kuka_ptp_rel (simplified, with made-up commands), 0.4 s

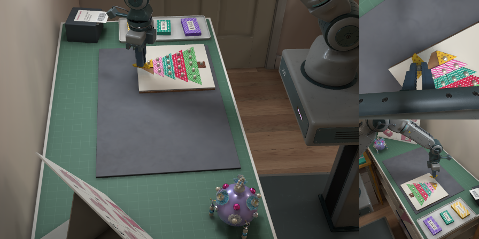R joints 4 41 -7 92 6 47 7, 610 -93 70, -1 -1 -100, -36 -93 1, 8. Torso joints 546. Camera 600 1119 924, -7 -74 -67, -100 7 3

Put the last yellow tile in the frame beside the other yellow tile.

PTP_REL {A1 -1.50, A2 -0.17, A3 -5.39, A4 3.39, A5 5.09, A6 -2.28, A7 16.49}
GRIP(5.6)
